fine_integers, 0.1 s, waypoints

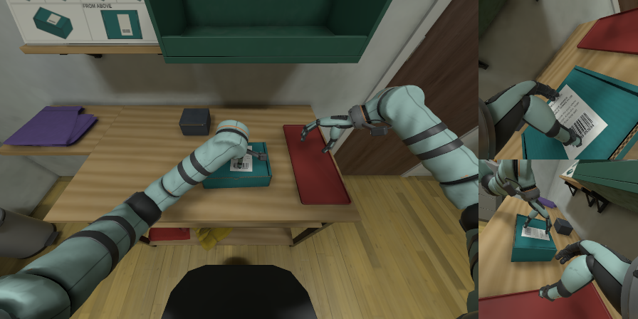R 511 -238 937, -22 28 -94, 61 79 9, 58, tips 13 4 105, 18 75 106, 3 75 106. L 517 -8 875, 1 -1 -100, -99 11 -1, 78, tips 13 6 104, 18 -85 105, 4 -85 106. Base. Head 0 43. Camera 168 -2 1313, 60 0 -80, 0 -100 0
51142,-23842,93697,-8972,-26818,-2809,5843,1267,394,10453,1786,7459,10553,307,7535,10557,51656,-796,87468,-20949,23371,-220,7839,1269,620,10408,1779,-8454,10524,394,-8504,10561,0,0,0,5,7468

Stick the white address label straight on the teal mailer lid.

51094,-23850,93711,-9034,-26826,-2748,5811,1277,372,10450,1781,7404,10549,310,7529,10561,51932,-897,86052,-21014,23117,-454,7920,1268,652,10411,1783,-8457,10522,310,-8427,10535,-4,1,-1,-114,7378
